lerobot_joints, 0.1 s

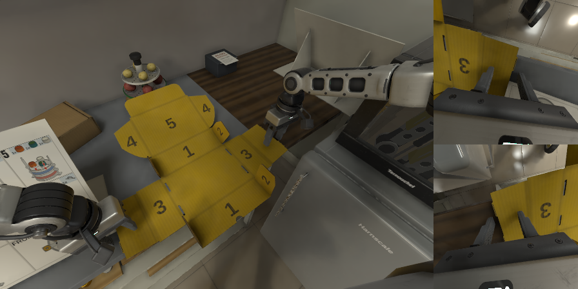R joints 81 42 -109 70 101 -64 0, 507 -275 30, -5 12 -99, -42 90 13, 51. L joints 85 58 -126 131 -124 54 -71, 287 188 26, 7 -14 -99, -42 89 -16, 51. Torso joints 467. Base. Head -10 50. Camera 116 -14 516, 63 -11 -77, -17 -98 0
{"right_j1.pos": 81.4, "right_j2.pos": 42.0, "right_j3.pos": -109.0, "right_j4.pos": 70.0, "right_j5.pos": 101.0, "right_j6.pos": -64.2, "right_j7.pos": -0.5, "right_grip.pos": 46, "left_j1.pos": 84.9, "left_j2.pos": 57.6, "left_j3.pos": -126.1, "left_j4.pos": 131.0, "left_j5.pos": -124.5, "left_j6.pos": 54.1, "left_j7.pos": -71.1, "left_grip.pos": 46, "t1.pos": 467.2, "forward.pos": 0.0, "left.pos": 0.0, "turn_left.pos": 0.0, "pan.pos": -10.1, "tilt.pos": 50.1}

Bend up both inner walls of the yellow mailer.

{"right_j1.pos": 80.7, "right_j2.pos": 41.4, "right_j3.pos": -109.1, "right_j4.pos": 69.4, "right_j5.pos": 100.9, "right_j6.pos": -63.6, "right_j7.pos": -0.5, "right_grip.pos": 46, "left_j1.pos": 79.8, "left_j2.pos": 57.5, "left_j3.pos": -123.2, "left_j4.pos": 128.7, "left_j5.pos": -126.4, "left_j6.pos": 53.3, "left_j7.pos": -71.9, "left_grip.pos": 46, "t1.pos": 468.5, "forward.pos": -0.2, "left.pos": 0.0, "turn_left.pos": 0.0, "pan.pos": -10.1, "tilt.pos": 50.0}
